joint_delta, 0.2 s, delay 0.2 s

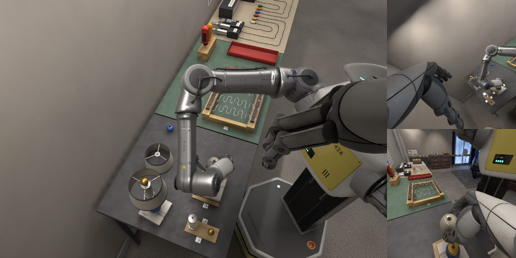R joints 97 36 -107 94 -58 102 70, 444 -156 992, 7 -53 -85, -99 -14 0, 44, tips 13 20 134, 26 79 135, 7 80 135, -12 46 60. L joints 143 56 -62 51 119 -114 6, 485 204 1665, 0 1 -100, -70 71 0, 104, tips 9 10 133, 25 -112 135, 6 -113 135, -11 -113 131. Torso joints 731. Base. Camera 666 278 1915, -17 -55 -82, -95 32 -1

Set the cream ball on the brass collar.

R492463501460500500499485t503522496i499490498m500489497r500500500 L500501500501500500501500 B500500500
